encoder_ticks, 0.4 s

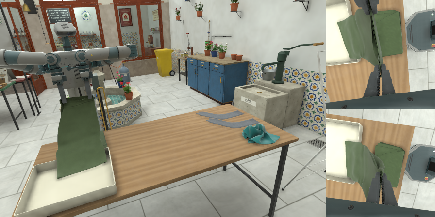R joints 109 23 -101 106 -78 82 -8, 568 -53 353, 7 0 -100, -100 1 -7, 6. L joints 102 30 -91 109 97 -90 -11, 569 101 353, 8 0 -100, -100 1 -8, 6. Torso joints 787. Base. Camera 1851 146 728, -87 31 -39, 36 93 -7
3288,2312,903,3258,1156,2977,1952,6,3203,2391,1015,3293,3147,1020,1918,6,787,0,0,2048

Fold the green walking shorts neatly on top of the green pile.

3279,2317,909,3293,1191,2984,1976,7,3198,2395,1014,3326,3191,1014,1949,6,787,0,0,2048
